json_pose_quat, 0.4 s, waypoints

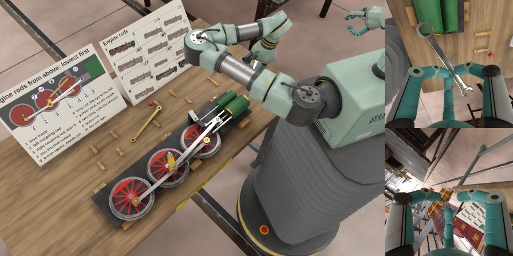R 468 -313 211, 74 36 -57, -53 83 -16, 34, tips 0 -25 133, 22 13 133, -21 12 133. L 372 169 168, 10 11 -99, 66 74 15, 7, tips 0 19 134, 6 -4 133, -6 -4 133. Base. Camera -348 685 1071, 51 -18 -84, -33 -94 0
{"right": {"position": [0.468, -0.313, 0.211], "rotation": [0.457, -0.281, 0.842, 0.058], "gripper": 0.034, "thumb": [0.000, -0.025, 0.133], "index": [0.022, 0.013, 0.133], "middle": [-0.021, 0.012, 0.133]}, "left": {"position": [0.372, 0.169, 0.168], "rotation": [0.028, 0.354, 0.932, 0.071], "gripper": 0.007, "thumb": [0.000, 0.019, 0.134], "index": [0.006, -0.004, 0.133], "middle": [-0.006, -0.004, 0.133]}, "base": [0.000, 0.000, 0.000]}

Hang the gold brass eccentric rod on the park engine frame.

{"right": {"rotation": [0.457, -0.282, 0.842, 0.058], "thumb": [0.000, -0.024, 0.133], "index": [0.021, 0.013, 0.133], "middle": [-0.021, 0.013, 0.133]}, "left": {"position": [0.375, 0.137, 0.150], "rotation": [0.017, 0.532, 0.844, 0.059], "gripper": 0.000, "thumb": [0.000, 0.015, 0.131], "index": [0.001, -0.001, 0.129], "middle": [-0.002, -0.001, 0.129]}}
